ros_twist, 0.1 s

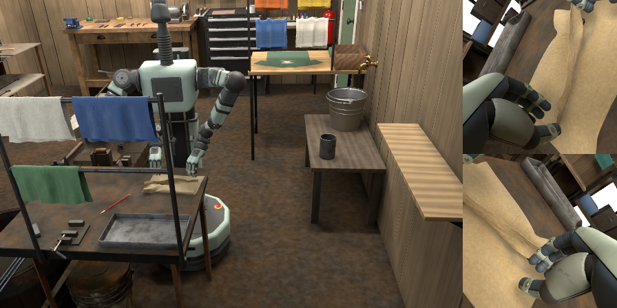R 348 -44 766, 17 1 -99, 99 2 17, 18, tips 12 24 104, 18 55 105, 4 55 105, -11 55 102. L 370 121 766, 4 -2 -100, -86 51 -5, 17, tips 13 -24 104, 18 -55 105, 3 -54 105, -11 -55 102. Base. Camera 1969 364 1724, -88 -3 -47, -1 100 -4

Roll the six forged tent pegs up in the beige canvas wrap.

right_twist: {linear: {x: 0.015, y: -0.010, z: 0.032}, angular: {x: -0.02, y: -0.03, z: 0.00}}
right_gripper: {position: 0.018}
right_thumb: {thumb_x: 0.000, thumb_y: -0.010, thumb_z: 0.000}
right_index: {index_x: 0.000, index_y: 0.000, index_z: 0.000}
right_middle: {middle_x: 0.000, middle_y: 0.000, middle_z: 0.000}
right_ring: {ring_x: 0.000, ring_y: 0.000, ring_z: 0.000}
left_twist: {linear: {x: 0.000, y: 0.000, z: 0.000}, angular: {x: 0.00, y: 0.00, z: 0.00}}
left_gripper: {position: 0.018}
left_thumb: {thumb_x: 0.000, thumb_y: 0.000, thumb_z: 0.000}
left_index: {index_x: 0.000, index_y: 0.000, index_z: 0.000}
left_middle: {middle_x: 0.000, middle_y: 0.000, middle_z: 0.000}
left_ring: {ring_x: 0.000, ring_y: 0.000, ring_z: 0.000}
cmd_vel: {linear: {x: 0.000, y: 0.000}, angular: {z: 0.00}}
